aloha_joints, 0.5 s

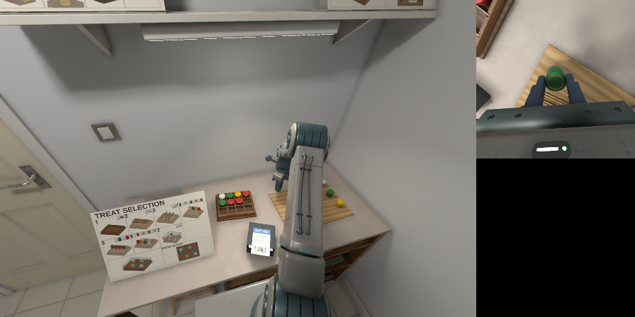R joints 27 55 4 85 -6 40 -60, 596 -247 109, 1 -1 -100, 63 -77 1, 34. Torso joints 594. Base. Head -14 40. Camera 6 129 855, 74 -19 -64, -24 -97 0
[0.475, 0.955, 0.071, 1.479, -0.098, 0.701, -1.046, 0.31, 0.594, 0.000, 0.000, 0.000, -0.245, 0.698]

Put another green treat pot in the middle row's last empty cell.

[0.249, 0.875, 0.040, 1.669, -0.064, 0.593, -0.857, 0.00, 0.594, 0.000, 0.000, 0.000, -0.246, 0.698]
